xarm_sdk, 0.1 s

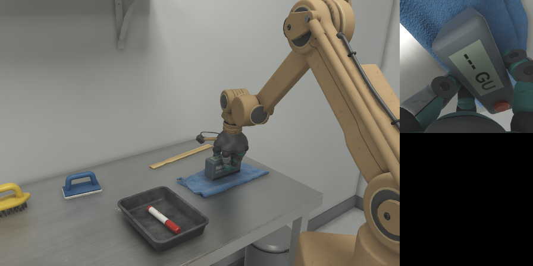R 334 -557 63, 4 -6 -100, -26 -96 5, 30, tips 0 -10 119, 47 27 123, -9 5 120. Camera 296 486 568, 12 -93 -36, -99 -13 1
arm.set_servo_cartesian([333.6, -557.1, 63.3, 177.4, -3.2, -15.1])
arm.set_gripper_position(189)
arm.move_thumb(0.0, -10.0, 119.4)
arm.move_index(47.4, 27.4, 122.6)
arm.move_middle(-9.3, 5.4, 119.8)

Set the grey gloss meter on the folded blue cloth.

arm.set_servo_cartesian([332.9, -556.2, 61.9, 177.4, -3.3, -15.1])
arm.set_gripper_position(91)
arm.move_thumb(0.0, -4.4, 116.6)
arm.move_index(33.1, 19.8, 120.7)
arm.move_middle(-9.1, 4.7, 119.1)
